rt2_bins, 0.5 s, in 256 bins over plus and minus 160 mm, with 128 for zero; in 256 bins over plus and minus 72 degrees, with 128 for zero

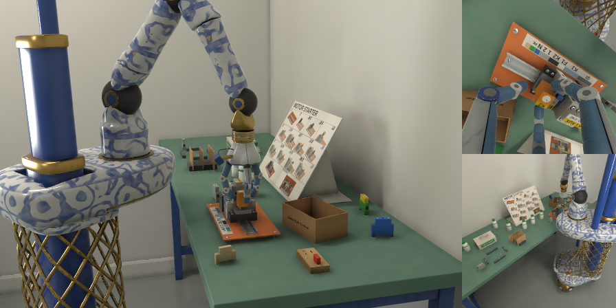R 192 -341 92, -1 2 -100, 56 83 1, 45, tips 0 -29 147, 27 15 146, -28 16 146. Base. Camera -753 -1193 516, 71 67 -24, 68 -73 -2

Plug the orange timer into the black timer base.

0 128 128 135 128 128 128 176 128 128 128 128 128 128 128 128 128 128 128 128
